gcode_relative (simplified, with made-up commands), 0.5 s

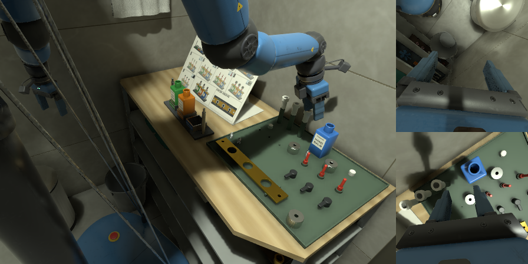R 626 -338 883, 30 -24 -92, -62 -78 0, 46. L 144 510 744, 0 0 -100, -30 95 0, 94. Base. Camera -111 -480 1290, 61 51 -61, 66 -75 2

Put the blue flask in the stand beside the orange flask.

T1 G91 G1 X15.9 Y-52.4 Z-3.4 A-1.6 B-1.8 C3.2 S46.2
